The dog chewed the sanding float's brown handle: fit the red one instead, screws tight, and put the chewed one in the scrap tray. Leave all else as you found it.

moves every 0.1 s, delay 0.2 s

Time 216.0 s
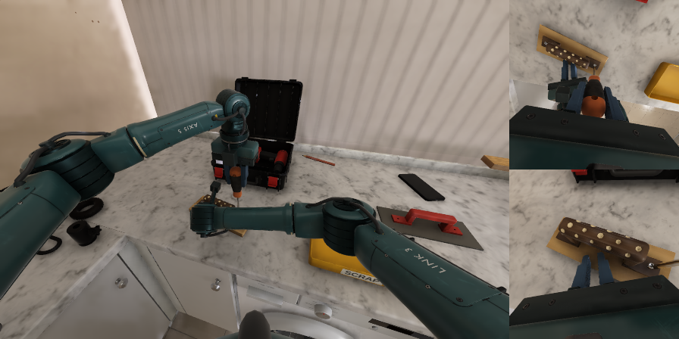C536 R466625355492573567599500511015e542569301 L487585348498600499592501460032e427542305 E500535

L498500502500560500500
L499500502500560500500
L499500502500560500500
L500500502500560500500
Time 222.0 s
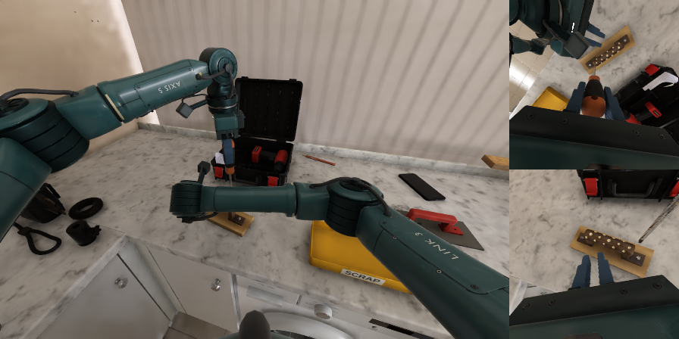C536 R463600347492574566599500511015e542558304 L477566354501600500475500597032e423526302 E500535

L453496519503501500500
L454499505508504501500
L456503491512506501500
L464506477515507502500
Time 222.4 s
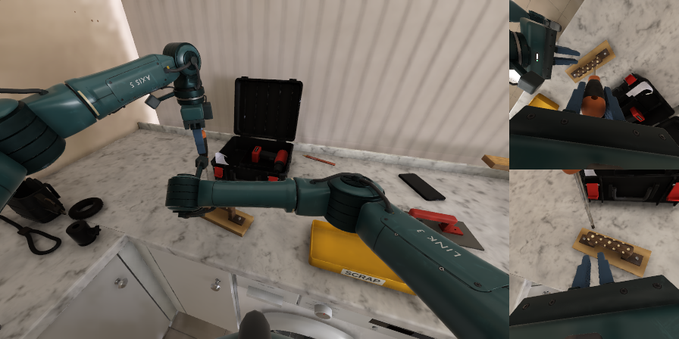C536 R463599347492575566599500511015e542557304 L459565362502600501476499597032e417526300 E500535

L474507468517508502500
L481508462518508503500
L483509458518509503500
L483509456518509504500
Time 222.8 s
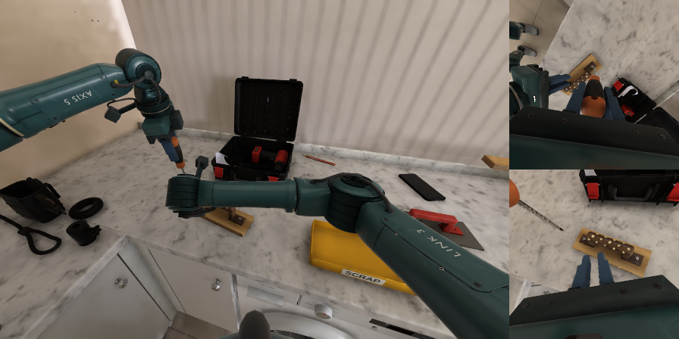C536 R463599347492575566599500511015e542558304 L443567352500596527488473596032e388531283 E500535

L483508457518508505500
L483508457518508505500
L484508458518508506500
L489505470512505504500
